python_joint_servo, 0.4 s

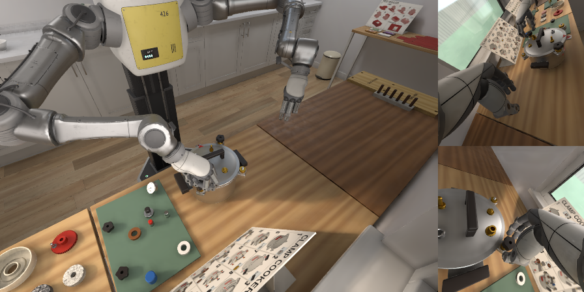R joints 55 58 -70 114 50 -50 36, 632 -153 157, -1 -2 -100, 75 66 -2, 41, tips 14 22 134, 26 79 135, 7 79 135, -11 44 71. L joints 72 80 -83 118 90 -35 -2, 603 270 232, 0 0 -100, -57 82 0, 32, tips 15 -27 135, 26 -74 136, 7 -75 136, -11 -43 71. Torso joints 801. Base. Camera 956 -342 703, -55 44 -71, 61 79 2
right.servo_j([0.966, 1.006, -1.224, 1.997, 0.878, -0.868, 0.622])
right.gripper.move(0.041)
right.move_thumb(0.014, 0.022, 0.134)
right.move_index(0.026, 0.079, 0.135)
right.move_middle(0.007, 0.079, 0.135)
right.move_ring(-0.011, 0.044, 0.071)
left.servo_j([1.259, 1.393, -1.453, 2.066, 1.568, -0.603, -0.036])
left.gripper.move(0.032)
left.move_thumb(0.015, -0.027, 0.135)
left.move_index(0.026, -0.074, 0.136)
left.move_middle(0.007, -0.075, 0.136)
left.move_ring(-0.011, -0.043, 0.071)
torso.move(0.801)
base.move(0.000, 0.000, 0.000)

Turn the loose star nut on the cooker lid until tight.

right.servo_j([1.157, 0.990, -1.284, 1.754, 1.778, -0.831, -0.613])
right.gripper.move(0.040)
right.move_ring(-0.011, 0.044, 0.070)
left.servo_j([1.260, 1.393, -1.453, 2.066, 1.568, -0.604, -0.036])
left.move_thumb(0.014, -0.027, 0.134)
left.move_middle(0.007, -0.075, 0.135)
